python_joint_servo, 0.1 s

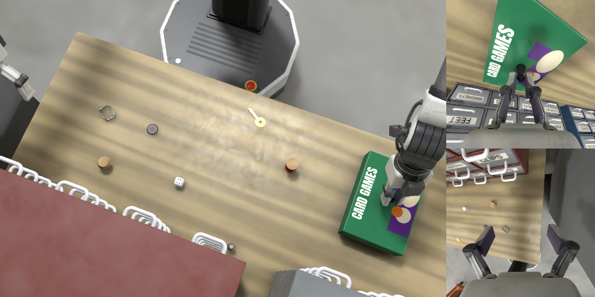R joints 135 6 80 20 -41 163, 695 -234 195, 28 27 -92, 3 -96 -27, 96. L joints 136 44 84 129 32 -155, 602 587 88, 30 13 -94, -38 92 0, 16. Torso joints 655. Camera 884 300 1087, -25 -9 -96, -35 94 0
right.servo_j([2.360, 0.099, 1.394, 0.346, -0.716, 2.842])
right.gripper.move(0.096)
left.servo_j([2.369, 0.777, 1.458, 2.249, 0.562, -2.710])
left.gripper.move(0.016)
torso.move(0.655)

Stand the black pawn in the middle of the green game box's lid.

right.servo_j([2.359, 0.098, 1.392, 0.346, -0.718, 2.843])
left.servo_j([2.365, 0.776, 1.457, 2.248, 0.561, -2.700])
left.gripper.move(0.040)
